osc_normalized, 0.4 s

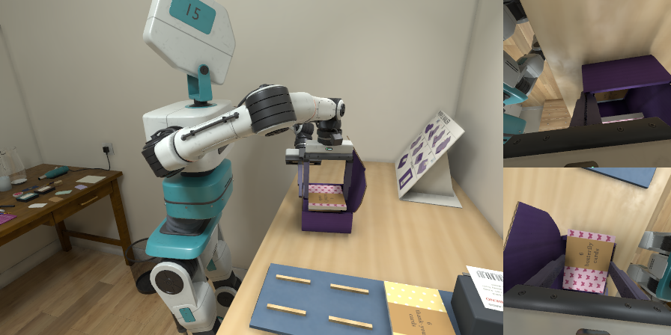R 462 -60 104, 0 -1 -100, -100 1 0, 104. L 393 50 49, -1 -66 -75, 100 -1 0, 3. Base. Camera 383 -880 498, -17 92 -35, 99 16 -4

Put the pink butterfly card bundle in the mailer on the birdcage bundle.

[0.027, 0.300, -0.073, 0.000, 0.000, 0.000, -0.47, 0.000, 0.000, 0.000, 0.000, 0.000, 0.000, 1.00, 0.000, 0.000, 0.000]
